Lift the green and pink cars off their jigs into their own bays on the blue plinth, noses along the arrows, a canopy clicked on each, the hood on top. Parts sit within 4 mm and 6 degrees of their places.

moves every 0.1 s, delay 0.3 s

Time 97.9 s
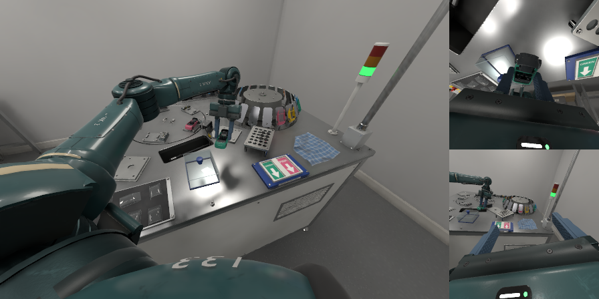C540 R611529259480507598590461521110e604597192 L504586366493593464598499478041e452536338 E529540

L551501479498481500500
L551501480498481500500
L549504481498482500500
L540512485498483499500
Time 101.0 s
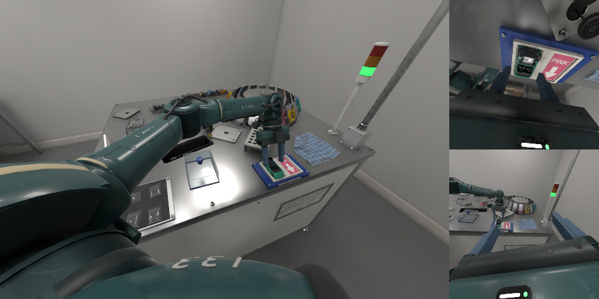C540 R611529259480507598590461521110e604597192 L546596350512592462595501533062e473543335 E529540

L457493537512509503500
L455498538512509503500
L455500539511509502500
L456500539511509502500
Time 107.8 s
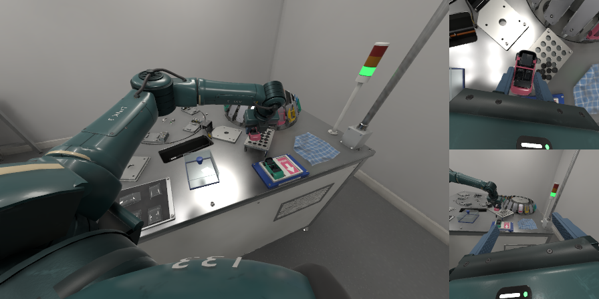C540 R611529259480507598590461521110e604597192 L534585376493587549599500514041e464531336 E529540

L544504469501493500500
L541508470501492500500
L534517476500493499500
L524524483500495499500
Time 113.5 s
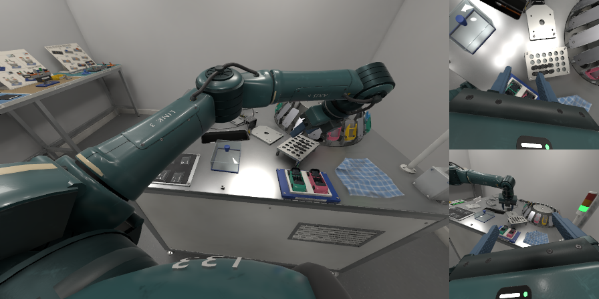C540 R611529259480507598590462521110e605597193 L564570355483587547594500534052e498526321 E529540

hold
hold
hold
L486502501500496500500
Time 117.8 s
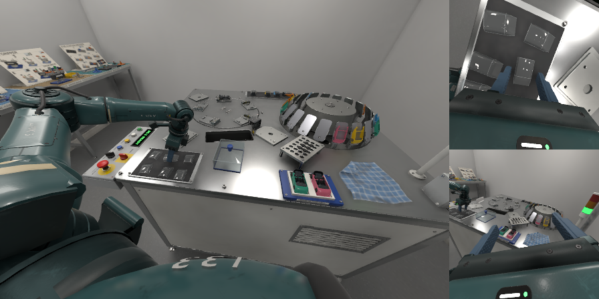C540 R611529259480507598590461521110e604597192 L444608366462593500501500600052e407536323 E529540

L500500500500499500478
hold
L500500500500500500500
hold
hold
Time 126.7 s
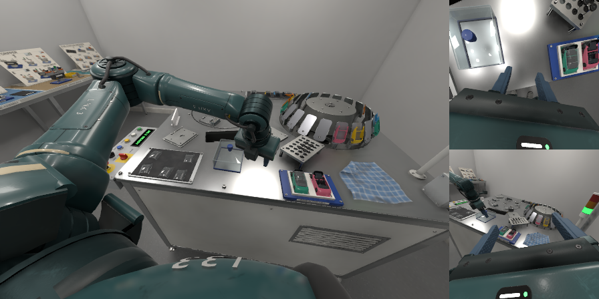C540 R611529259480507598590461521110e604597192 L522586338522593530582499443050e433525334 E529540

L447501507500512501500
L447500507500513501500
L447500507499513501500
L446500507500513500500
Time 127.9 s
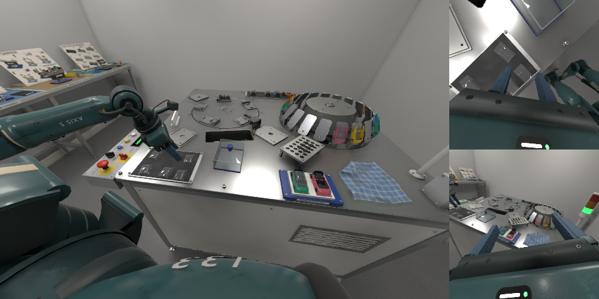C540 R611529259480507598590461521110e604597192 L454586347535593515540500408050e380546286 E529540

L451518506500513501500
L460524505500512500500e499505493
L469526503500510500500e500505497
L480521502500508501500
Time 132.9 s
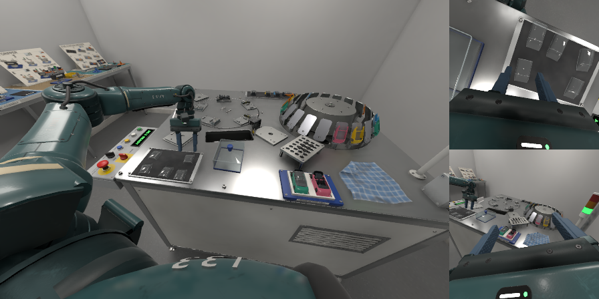C540 R611529259480507598590461521110e604597192 L463599366499593462400500502050e417535329 E529540

L500517500
L500513500
L500510500e503499501
Le501497500
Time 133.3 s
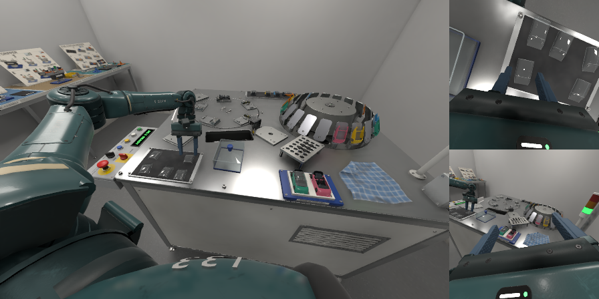C540 R611529259480507598590461521110e604597192 L463606365499593462400500503050e418538329 E529540

L500501500
hold
L500501500500500500480
hold
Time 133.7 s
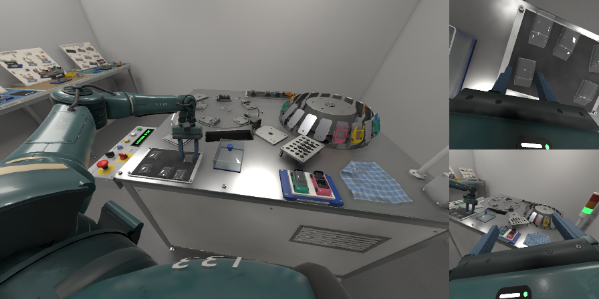C540 R611529259480507598590461521110e604597192 L463608365499593462400500503050e418537329 E529540

hold
hold
hold
hold
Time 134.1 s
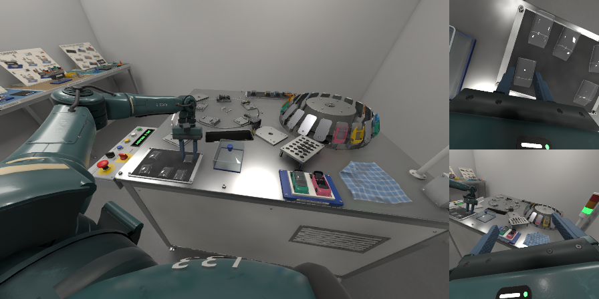C540 R611529259480507598590461521110e604597192 L463608365499593462400500503037e418538329 E529540

hold
L500500500500500500504
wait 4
L501487499500498500500
L503474499500495500500
L507467498500489500500
L511468497500483500500
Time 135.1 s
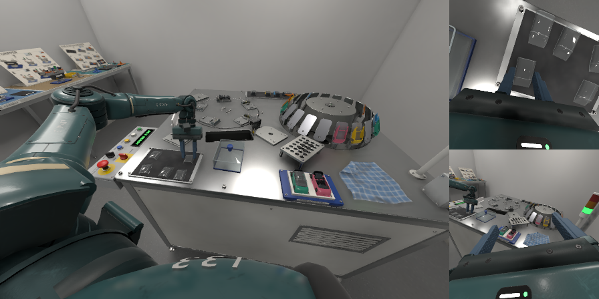C540 R611529259480507598590461521110e604597192 L463607365499593462400500502037e418537329 E529540

L513470497500480500500
L514473496500480500500
L518478495500481500500
L522483494500480500500
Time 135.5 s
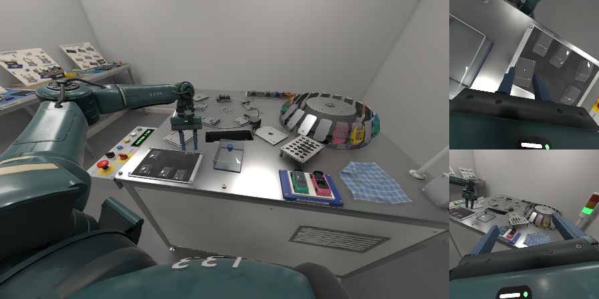C540 R611529259480507598590461521110e604597192 L467593364507593463402500481037e415533327 E529540

L526491493500480500500
L529496492500480500500
L532499491501480500500e503495501
L533500491501480499500e503494501
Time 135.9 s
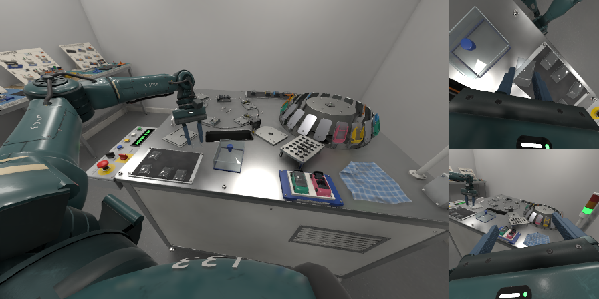C540 R611529259480507598590461521110e604597192 L475586362517593467411500454037e414531327 E529540

L532500491500480499500
L532500491500480500500
L532500491500480500500
L532499491500480499500
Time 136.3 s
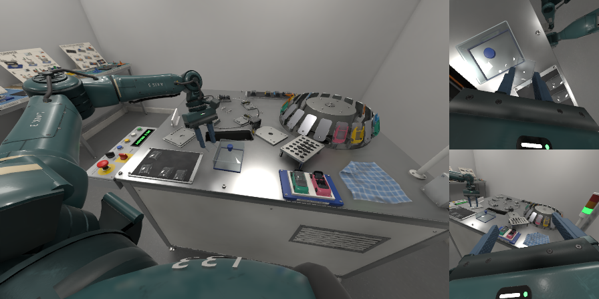C540 R611529259480507598590461521110e604597192 L490586358527593474431500428037e415530327 E529540

L532500491500480499500
L531500491501481500500
L531500492501481500500
L532500492500480500500e516490505
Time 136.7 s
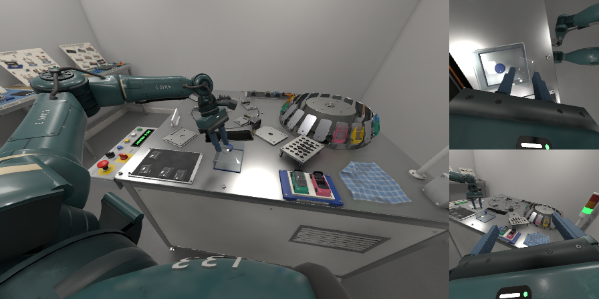C540 R611529259480507598590461521110e604597192 L502586354533593481451500413037e419529329 E529540

L531500492500480500500e519488505
L531500491500480500500
L531500491500480500500
L531500492500480500500
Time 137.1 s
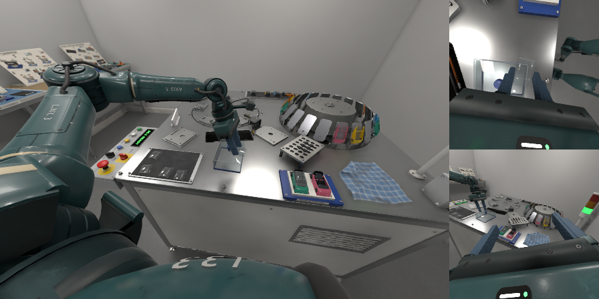C540 R611529259480507598590461521110e604597192 L515586351536593491477500403037e425525331 E529540

L530500492500480500500
L530499491501480499500
L530499491501480499500
L531499492500480500500e535485500
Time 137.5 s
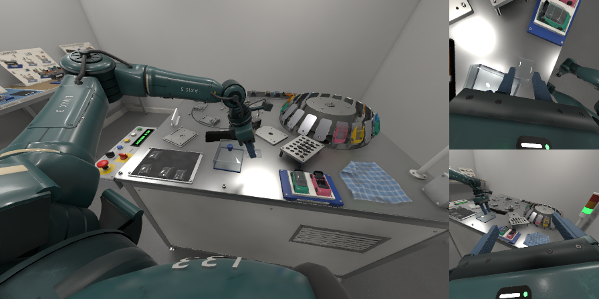C540 R611529259480507598590461521110e604597192 L528586347536593502506499400037e436520333 E529540

L531500492500480500500
L530500492500480500500
L529500491500480500500
L529500491500480500500
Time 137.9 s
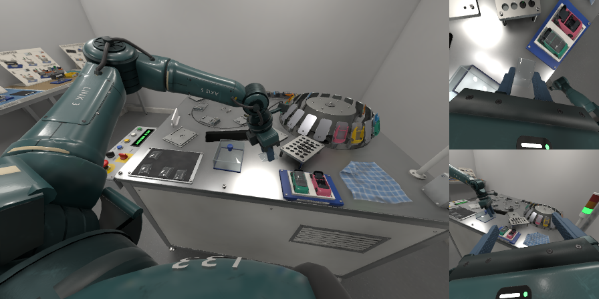C540 R611529259480507598590461521110e604597192 L541586344534593512534500406037e450515333 E529540

L530500491500480500500
L530500492500480499500
L530499491501480499500
L529499491501480500500e540495485
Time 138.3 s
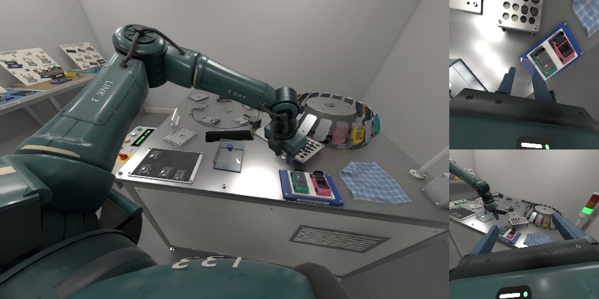C540 R611529259480507598590461521110e604597192 L555586340528593522562500421037e466512331 E529540

L529500491500480500500e540497483
L529500491500480500500
L529500490500480500500
L529500490500481499500
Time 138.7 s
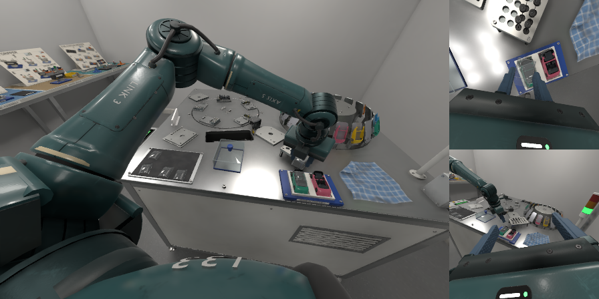C540 R611529259480507598590461521110e604597192 L566586336522593529580500440037e483510325 E529540

L527505491500481499500
L523510492501481500500
L519515493500482500500
L515517495500485499500
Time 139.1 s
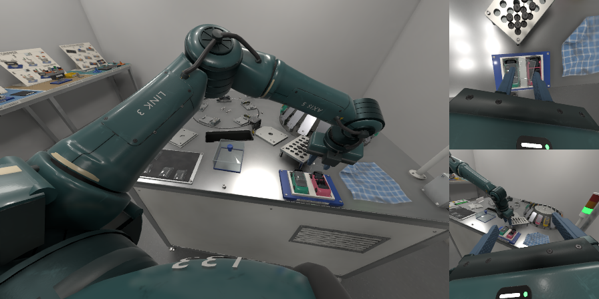C540 R611529259480507598590461521110e604597192 L579587332512593534595500468037e499514317 E529540

L509518497500490500500e513522493
L504517499501495500500e506519499
L501511500
hold
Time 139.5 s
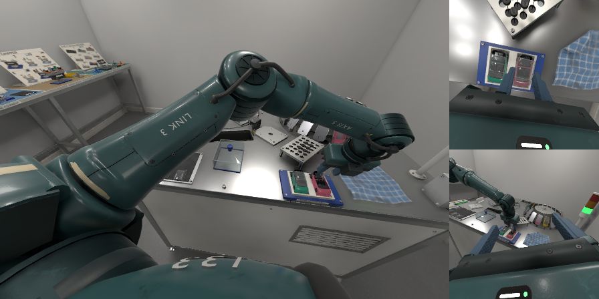C540 R611529259480507598590461521110e604597192 L584593330505593535599500486037e509522311 E529540

hold
hold
hold
hold
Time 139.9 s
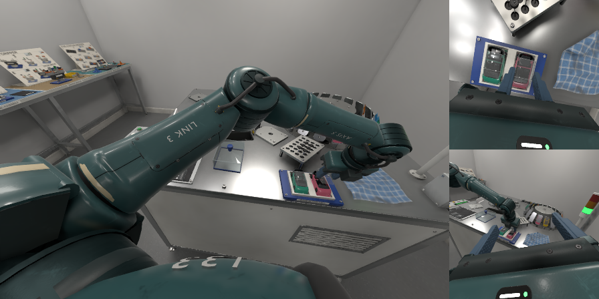C540 R611529259480507598590461521110e604597192 L584596330505593536599500487037e509525311 E529540

hold
L500509501
L500517501499499500500
L500518501
L500512500
L500509500
L500508499
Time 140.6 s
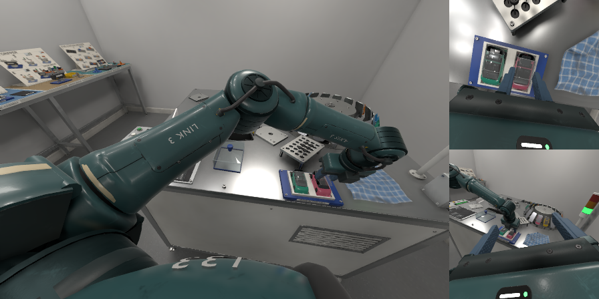C540 R611529259480507598590461521110e604597192 L584601330505593535599500488037e510528311 E529540

hold
hold
hold
hold
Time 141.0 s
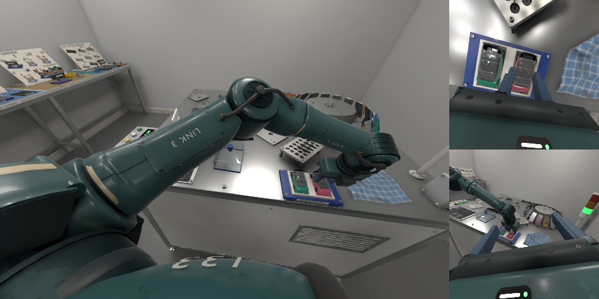C540 R611529259480507598590461521110e604597193 L585602331505593536599499488037e510529311 E529540

hold
L499504499
L499501499
L500496500
L500493500
L500493500
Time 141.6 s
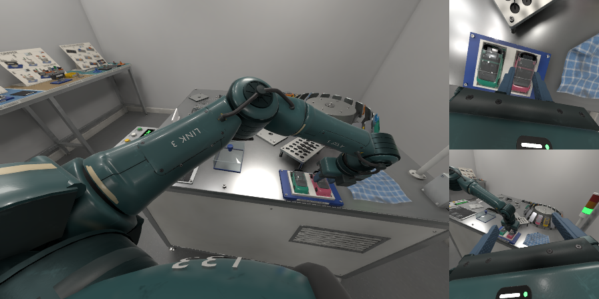C540 R611529259480507598590461521110e604597192 L584602330505593536599499488037e510528311 E529540

hold
hold
hold
hold
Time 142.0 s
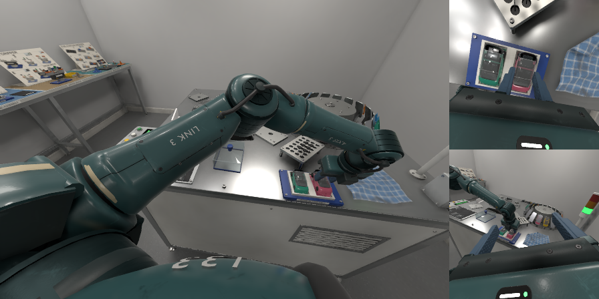C540 R611529259480507598590461521110e604597192 L584600330505593535599500488037e510527311 E529540

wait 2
L500502500
L500505500
L500506500
L499505500500500500513
L499503499
hold
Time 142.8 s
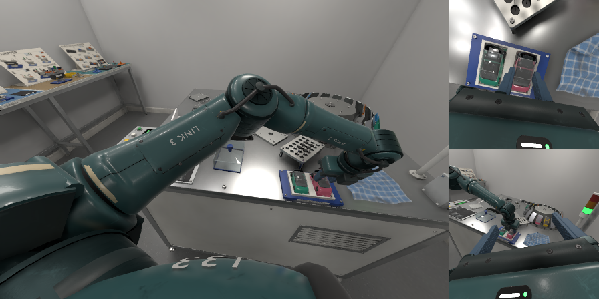C540 R611529259480507598590461521110e604597192 L584602330505593535599499488037e510528311 E529540

L500501500
hold
hold
hold
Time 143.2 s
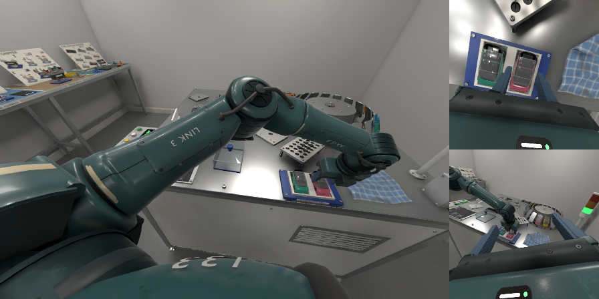C540 R611529259480507598590461521110e604597192 L584603330505593535599499488050e510528311 E529540

L500487500
L497473501500499500500
L489461506501495500500
L478460511501492500500
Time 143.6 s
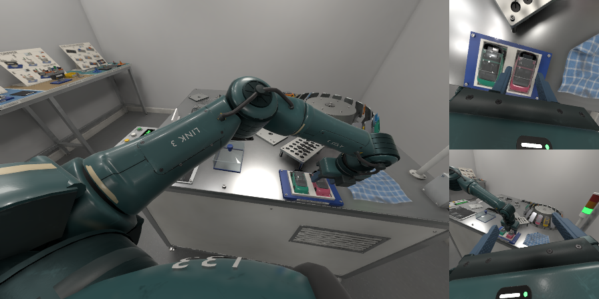C540 R611529259480507598590461521110e604597192 L584599330505593536599499488050e509527311 E529540

L465472518501490500500
L455489522501490500500
L450498525501490500500
L450500525500491500500
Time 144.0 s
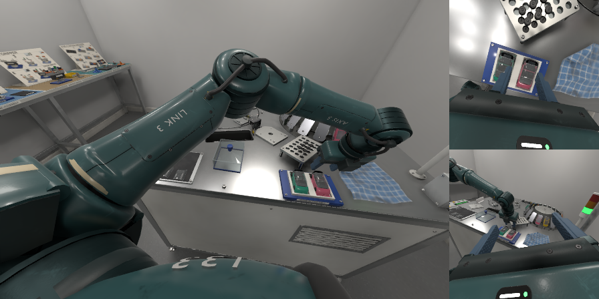C540 R611529259480507598590461521110e604597192 L575586334502593537600499497050e502517316 E529540

L450500525500490501500
L451501525501490501500
L451500525501490501500
L450500524501491501500
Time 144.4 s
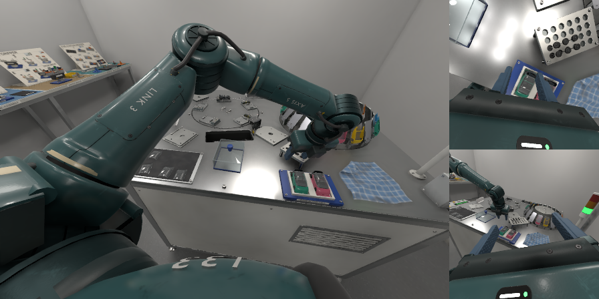C540 R611529259480507598590461521110e604597192 L555586345497593538599499511050e485511324 E529540

L449500525501491501500
L450500524500490501500
L450500525500490501500
L451500524501491501500
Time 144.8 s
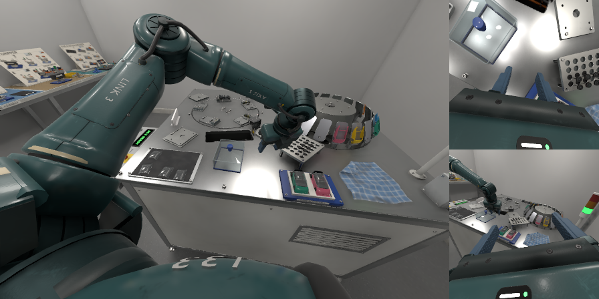C540 R611529259480507598590461521110e604597192 L534586355491592539597499525050e469509329 E529540

L456501521501492501500e463508505
L463500518501493500500e468511505
L474504513500494500500
L484506508500496501500
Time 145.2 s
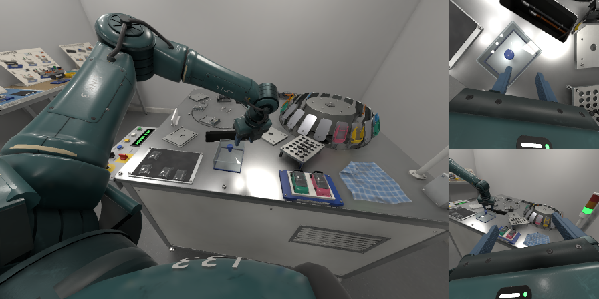C540 R611529259480507598590461521110e604597192 L514586365485591538593500537050e453510332 E529540

L492505503
hold
L500500500
hold
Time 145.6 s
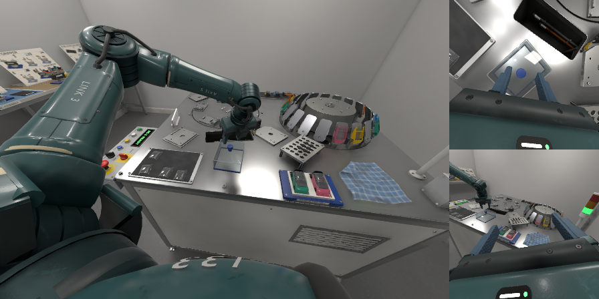C540 R611529259480507598590461521110e604598192 L506588368482591537591500542050e447513332 E529540

hold
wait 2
L500508499
L500516498
L500519498
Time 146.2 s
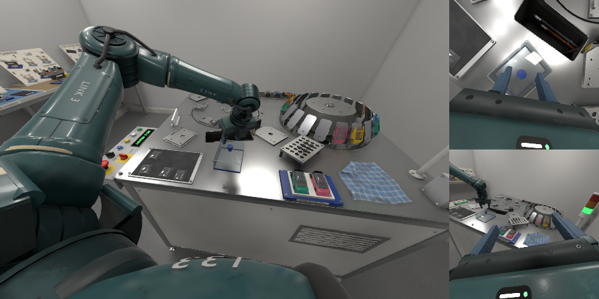C540 R611529259480507598590461521110e604598192 L506588368482591537591500542050e447513332 E529540

L501517499e501512504
L501514500e499514504
L500512500e497512503
L500507500e498507502
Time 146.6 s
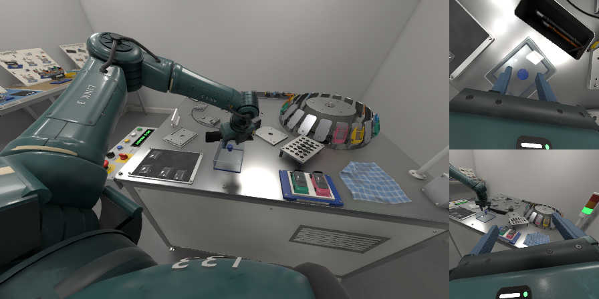C540 R611529259480507598590461521110e604597192 L506595368482591537591501542050e448516334 E529540

hold
hold
L500500500500500500463
hold
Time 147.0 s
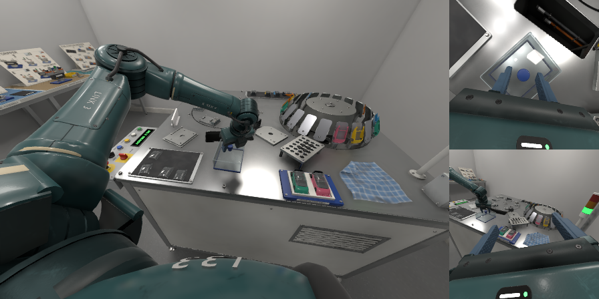C540 R611529259480507598590461521110e604597192 L506598368482591537591500542050e447520335 E529540

hold
hold
hold
hold
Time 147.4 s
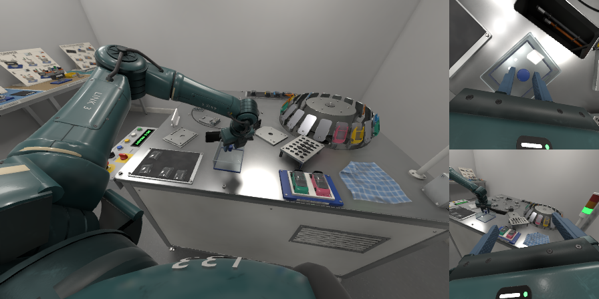C540 R611529259480507598590461521110e604597192 L506598368482591537591500543027e447520335 E529540

hold
hold
L500486500
L501471500500501500500
L505460498500506500500
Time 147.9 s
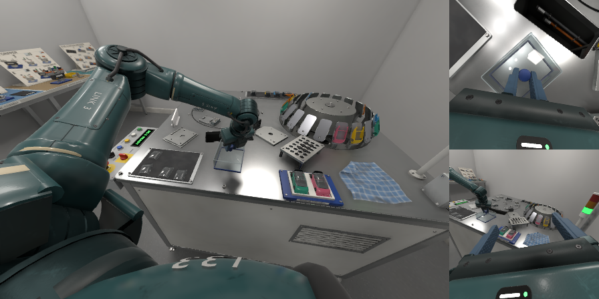C540 R611529259480507598590461521110e604597192 L506598368482591537591500543023e447520335 E529540

L509459496500512500500
L515465494500517500500
L520474491500519500500
L527485487500520500500
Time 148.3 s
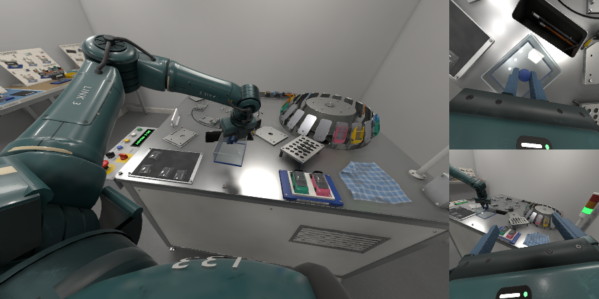C540 R611529259480507598590461521110e604597192 L508584367486591538594500534023e445514333 E529540

L531493484500520500500e514493498
L534498483500520500500
L535500482500519500500
L536500482500519500500
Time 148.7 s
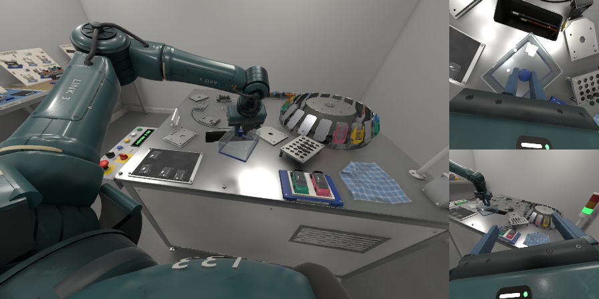C540 R611529259480507598590461521110e604597192 L518576362497591541600500507023e447510332 E529540

L536500482500520500500
L535500482500520500500
L535500481500519499500
L535500481500519500500
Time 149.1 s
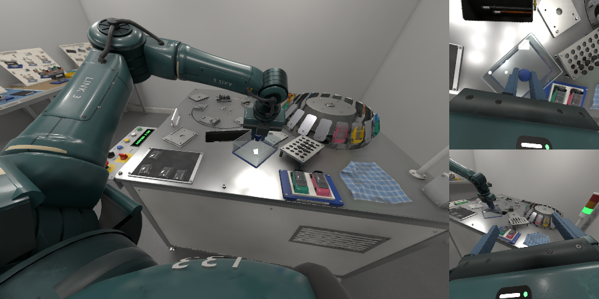C540 R611529259480507598590461521110e604597192 L535576354509591540597501475023e455510332 E529540

L535499481500520500500
L535499481500520500500e521501497
L534500481500519499500e521500496
L534500481500519500500e521503496
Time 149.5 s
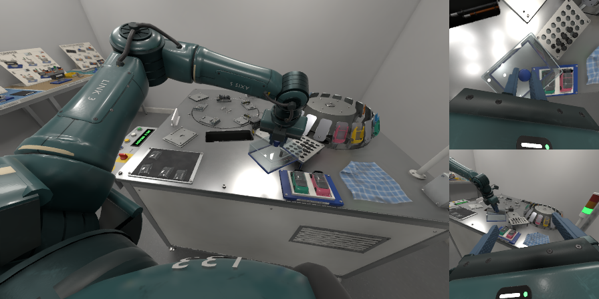C540 R611529259480507598590461521110e604597192 L550576346520591535586501449023e464512332 E529540

L534499481500520500500
L535499481500520500500
L533500481501519499500
L529504483500517499500
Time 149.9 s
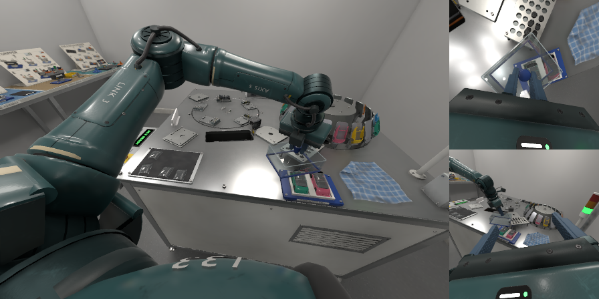C540 R611529259480507598590461521110e604597192 L564576338529591528568501427023e473513330 E529540

L522508487500514500500
L514512492500509500500
L506514496500505500500
L501510499
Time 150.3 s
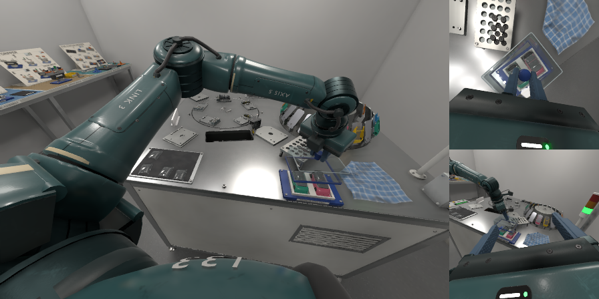C540 R611529259480507598590461521110e604597192 L574578332535591522551501414023e481517329 E529540

hold
hold
hold
hold
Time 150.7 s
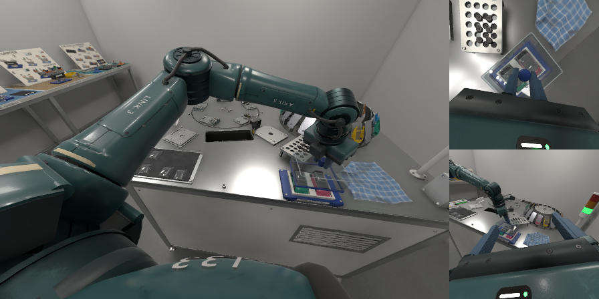C540 R611529259480507598590461521110e604597192 L576582331536591520547501412023e483520329 E529540

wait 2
L500508500
L499517501
L499521501
L499518500
L500515499
L500512500
